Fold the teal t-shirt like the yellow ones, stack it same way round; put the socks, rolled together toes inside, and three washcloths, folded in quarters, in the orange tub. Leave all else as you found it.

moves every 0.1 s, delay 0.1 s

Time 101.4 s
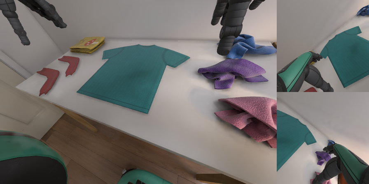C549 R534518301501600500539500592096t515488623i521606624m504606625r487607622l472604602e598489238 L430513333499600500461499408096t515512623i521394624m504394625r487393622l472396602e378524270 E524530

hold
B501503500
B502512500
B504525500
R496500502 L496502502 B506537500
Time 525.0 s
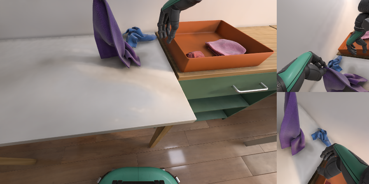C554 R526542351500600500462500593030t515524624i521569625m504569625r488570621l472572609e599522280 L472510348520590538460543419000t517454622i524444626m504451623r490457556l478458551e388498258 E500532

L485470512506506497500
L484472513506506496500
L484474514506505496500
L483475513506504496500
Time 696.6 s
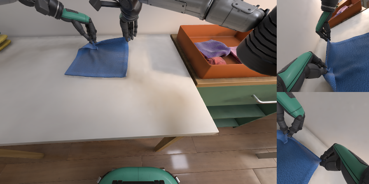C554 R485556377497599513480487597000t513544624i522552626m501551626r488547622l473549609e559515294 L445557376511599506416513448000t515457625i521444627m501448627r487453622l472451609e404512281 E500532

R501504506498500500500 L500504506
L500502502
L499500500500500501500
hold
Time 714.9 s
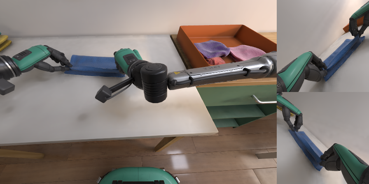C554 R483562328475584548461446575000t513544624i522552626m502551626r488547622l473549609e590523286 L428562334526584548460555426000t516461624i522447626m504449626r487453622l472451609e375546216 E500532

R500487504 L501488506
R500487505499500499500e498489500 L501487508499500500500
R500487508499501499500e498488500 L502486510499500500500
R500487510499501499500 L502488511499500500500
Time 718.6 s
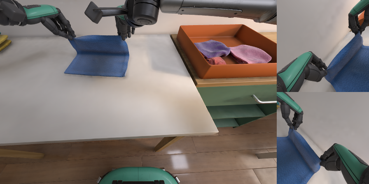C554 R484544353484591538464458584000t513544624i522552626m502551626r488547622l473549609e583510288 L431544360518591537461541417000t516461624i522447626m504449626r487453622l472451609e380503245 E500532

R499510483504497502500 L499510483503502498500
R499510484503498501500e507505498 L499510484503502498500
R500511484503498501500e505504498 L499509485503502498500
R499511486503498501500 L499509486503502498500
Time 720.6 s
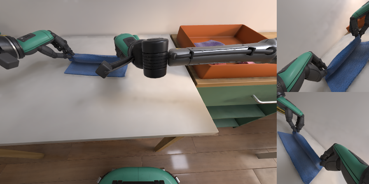C554 R483555337475585547461447575000t513544624i522552626m502551626r488547622l473549609e590519286 L430555345525585546460552425000t516461624i522447626m504449626r487453622l472451609e372527229 E500532

R500506495 L499506495
R500509492501500500500 L499509494501500499500
R500510491 L499510494502500499500
R499510492501499501500e500504500 L500510494
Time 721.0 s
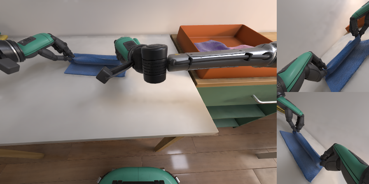C554 R483558335475584548461446575000t513544624i522552626m502551626r488547622l473549609e590521286 L430558344526585547460553425000t516461624i522447626m504449626r487453622l472451609e372531227 E500532

R499508494 L500508494
R500504496501500500500
L500501499
hold
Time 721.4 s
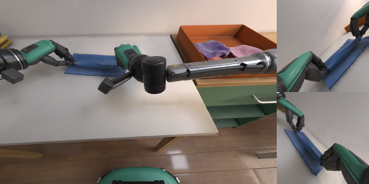C554 R483561333474584548461445574000t513544624i522552626m502551626r488547622l473549609e590523286 L429561342526584548460555426000t516461624i522447626m504449626r487453622l472451609e372535224 E500532

hold
Rt507534482i497478490
Rt505523489i498487494m503496496r499506501l499505500 Lt502476489i498513494m501504497r500494501l499494501
Rt503498498i499504499m502509499r499513501l498516501 Lt500498497i499494499m500490499r499486501l498486501
Rt502480501i499515500m502516500r499521500l499524501 Lt499514500i499490498m500482500r499480500l500479501
Rt502476500i499517499m501513499r500517499l500517500 Lt499518500i499484499m500486499r500486500l501485500
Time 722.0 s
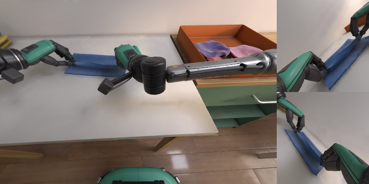C554 R483561333475584549461445574000t513545624i523554626m503554625r487552623l472554610e590522286 L430561342526584548460554426000t516460624i522445626m504446626r487447622l471446610e372535224 E500532

Rt502477501i499516499m501513500r501510499 Lt500518502i499485500m500487500r501492499l501492499
Rt501491500i500507499m500507500r501505500l501503499 Lt500507501i500492501m500495500r501494500l501495499
Rt500499500i500501500m500503500
Rr500502500 Lt500499500i500501500m500501500r500497500
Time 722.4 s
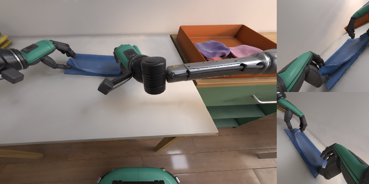C554 R483561333475584549461445574032t515522624i521571625m504569625r487569622l472571610e590522286 L430561342526584548460554426033t515477624i521429625m504430625r487433622l472431609e372535224 E500532

Lm500501500
hold
R500499499497500499500 L500499499498500501500
R500498499495499497500 L500498498496500503500
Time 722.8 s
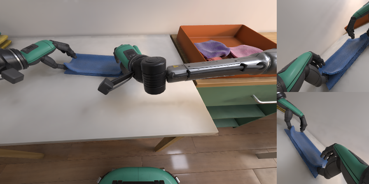C554 R483561333475584549461445574032t515523624i521570625m504570625r488571622l473573610e590522286 L430561342526584548460554426032t515477624i521430625m504430625r487429622l472428609e372535224 E500532

R499497498494499497500 L500497498494500504500
R499498497493499497500 L500498497493500504500
R499498497493500496500 L500498497493500504500
R499498496493500496500 L500499496493500503500
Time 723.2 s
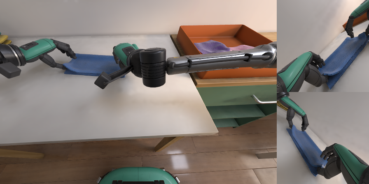C554 R483561332478589541457454578032t515523624i521570625m504570625r488571622l473573610e589519286 L429561341522589541458546422032t515477624i521430625m504430625r487429622l472428609e372532226 E500532

R499498494492500496500 L500499495493500504500
R499499493492500496500e494489501 L500499494493500504500
R499499492493500496500e494489501 L501499493492500504500
R499499492493500496500e494491501 L501499492492500504500
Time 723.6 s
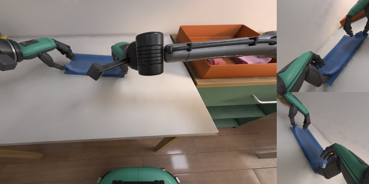C554 R483561329483594530455465582032t515523624i521570625m504570625r488571622l473573610e587515287 L429561338517593531455536418032t515477624i521430625m504430625r487429622l472428609e372528228 E500532

R499499490493500496500e495493501 L500498490494500504500
R498498489494500497500e495493501 L499498489495500503500
R498497489495500497500 L499498489495500502500
R498496489495500498500 L500497490495500503500
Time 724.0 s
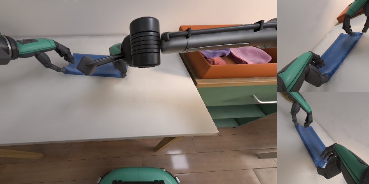C554 R482560325489597521453476585032t515523624i521570625m504570625r488571622l473573610e585512287 L429560334511597522454525415032t515477624i521430625m504430625r487429622l472428609e372527229 E500532

R499495491496500498500 L500496491496500503500
R500496492496500498500 L500496492496500502500
R499494494497500498500 L500494493496500501500
R499493495497500498500 L500492495497500501500
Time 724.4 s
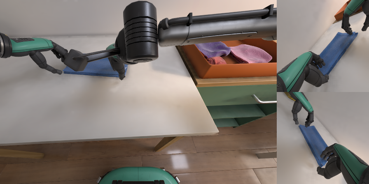C554 R482559320492599515453483586032t515523624i521570625m504570625r488571622l473573610e584510287 L428559329508598516454518413032t515477624i521430625m504430625r487429622l472428609e372527228 E500532

R499491495 L500491496497500502500
R499490496498500499500 L500490496
R500489497497500499500 L500490497498501501500
R500490498497500499500 L500490498498501501500
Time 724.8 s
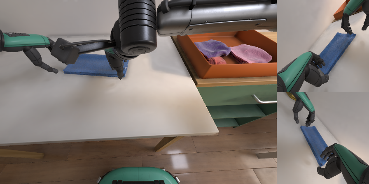C554 R482555318494599511452487587032t515523624i521570625m504570625r488571622l473573610e582508287 L428555327506599512453513413032t515477624i521430625m504430625r487429622l472428609e372525229 E500532

R500494499 L500493499
R500497499
hold
hold
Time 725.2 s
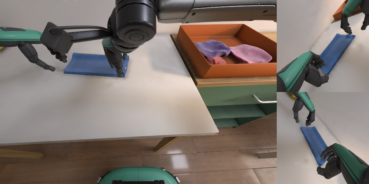C554 R482552318495599509452490587032t515523624i521570625m504570625r488571622l473573610e582507287 L428552327505599510453511413032t515477624i521430625m504430625r487429622l472428609e372523229 E500532

R498498501500497500500t500497500i500503500m500503500r500503500l500503500 L497498499
R497496502500494499500t500494500i500506500m500506500r500506500l500506500e500497499 L494496498
R496494504500492499500 L491495497499501500500
R494493505499490499500 L489493496
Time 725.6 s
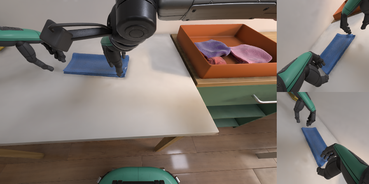C554 R481552318495600509448490585037t515521624i521573625m504573625r487574622l473576610e582506287 L427552326505599510453511413032t515477624i521430625m504430625r487429622l472428609e372525229 E500532

R492494506498488499500 L487493496500502500500
R491494508499487499500 L485492496500502500500
R490495509499485500500 L483492496500502500500
R489495510499484500500 L482491496500502500500
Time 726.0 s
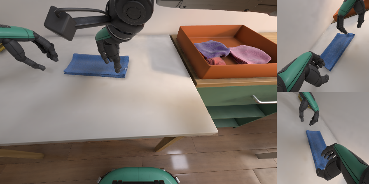C554 R478550321496600506435492575043t515518624i521576625m504576625r487577622l473579610e581507287 L421549325505599509450511414032t515477624i521430625m504430625r487429622l472428609e372529227 E500532

R487496512499484499500 L481491497499502500500
R486498513498483499500e485505506 L481491498499502501500
R485500515499483499500 L481491499500503501500
R485503516500483499500 L480492499500503500500
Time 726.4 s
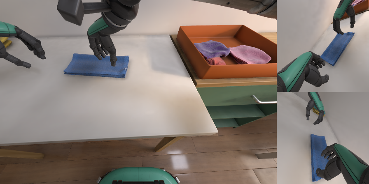C554 R472548326496600503418495557043t515518624i521576625m504576625r487577622l473579610e576510290 L413546324506599509448510415032t515477624i521430625m504430625r487429622l472428609e372531226 E500532

R484505517500483499500 L480493500500502500500
R483506519499483499500 L482493500500502500500
R484507519500485499500 L483493501500502500500
R485508518500486499500 L484494501500502500500
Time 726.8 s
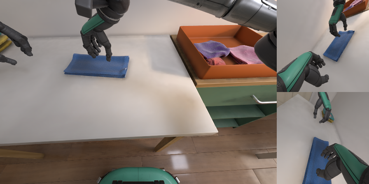C554 R465550334497600501406497535043t515518624i521576625m504576625r487577622l473579610e566516293 L405543324506599509444511418032t515477624i521430625m504430625r487429622l472428609e372532226 E500532

R486509517500487499500 L485495501
R487508516500489500500 L487495501500501501500
R489507513501491500500 L490496501
R492505510501493500500 L493497501500501500500
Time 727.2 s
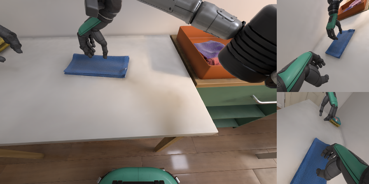C554 R460554341498600500402498519043t515518624i521576625m504576625r487577622l473579610e553520294 L399541324506599509443511419032t515477624i521430625m504430625r487429622l472428609e372530227 E500532

R496503505 L496499500
R499500502500499500500
hold
hold
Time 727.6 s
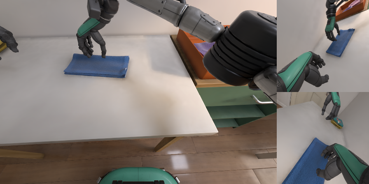C554 R457556345498600500401498510043t515518624i521576625m504576625r487577622l473579610e547521294 L397540324506599508442510419032t515477624i521430625m504430625r487429622l472428609e372529227 E500532

L500499500
hold
R500502499
R499506499
R499509498
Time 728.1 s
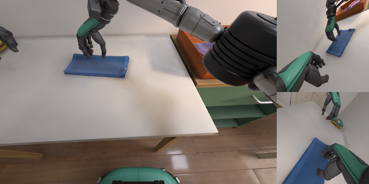C554 R457556344498600500401498510043t515518624i521576625m504576625r487577622l473579610e547521294 L397540324506599508442510419032t515477624i521430625m504430625r487429622l472428609e372529227 E500532

R499511498500499500500
R499512498
R499511498e502502501
R500507499
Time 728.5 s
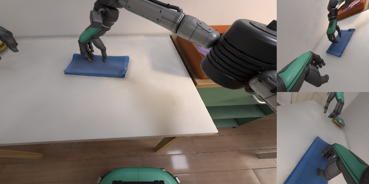C554 R456561344498600500400498510043t515518624i521576625m504576625r487577622l473579610e547524294 L397540324506599508442510419032t515477624i521430625m504430625r487429622l472428609e372529227 E500532

hold
hold
hold
hold
R500501500
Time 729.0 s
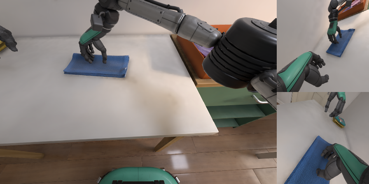C554 R456562343498600500400498510043t515518624i521576625m504576625r487577622l473579610e548524294 L397539324506599508442510419032t515477624i521430625m504430625r487429622l472428609e372529227 E500532

R500502499
R500502499
R500502500
R500503500
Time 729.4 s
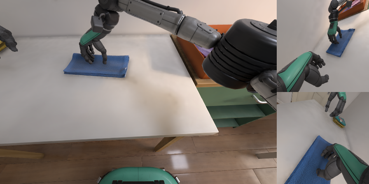C554 R456563343498600500400498510043t515518624i521576625m504576625r487577622l473579610e548524294 L397539324506599508442510419032t515477624i521430625m504430625r487429622l472428609e372529227 E500532

R500503500
R500503500
R500503500
R500503500
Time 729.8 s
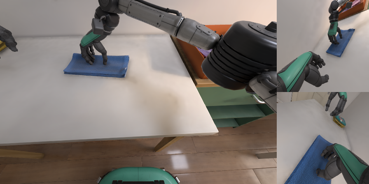C554 R456564343498600500400498510044t515517624i521576625m504576625r487577622l473579610e548525294 L397539324506599508442510419032t515477624i521430625m504430625r487429622l472428609e372529227 E500532

R500503500
Rm500501501
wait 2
Rt500505500i500495500m500495500r500495500l500497500
hold
Rm500495500r500495500l500497500
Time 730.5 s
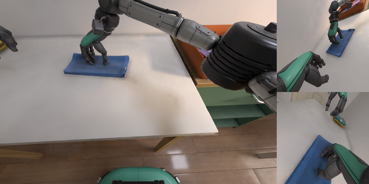C554 R456564343498600500400498510041t515518624i521574625m504574625r488575622l473577610e548525294 L397539324506599508442510419032t515477624i521430625m504430625r487429622l472428609e372529227 E500532

Rt500504500i500495500m500495500r500495500l500496500
R501503500t500504500i500495500m500495500r500495500
Rt500504500i500495500m500495500r500495500l500496500
Rt500505500i500495500m500495500r500495500l500496500
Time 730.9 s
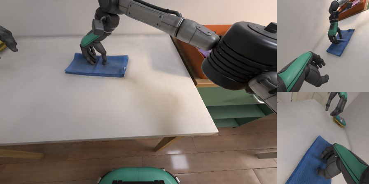C554 R456564343498600500400498510032t515521624i521569625m504568625r488568622l473573610e548525294 L397539324506599508442510419032t515477624i521430625m504430625r487429622l472428609e372529227 E500532

Rt500505500i500495500m500495500r500495500l500496500 L500500500
Rt500506500i500494500m500495500r500495500l500495500
Rt500506500i500494500m500495500r500495500l500495500
Rt500507500i500494500m500495500r500494500l500494500
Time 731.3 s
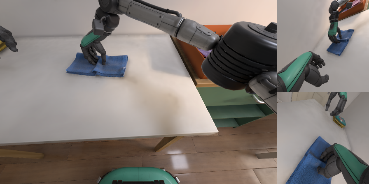C554 R456564343498600500400498510024t515525625i521564626m504563625r488563622l472568610e548525294 L397539324506599508442510419032t515477624i521430625m504430625r487429622l472428609e372529227 E500532

Rt500507500i500493500m500495500r500494500l500494500
Rt500507500i500493500m500495500r500494500l500494500
Rt500507499i500493499m500495500r500494500l500494500
Rt500508499i500492499m500495500r500494500l500494500
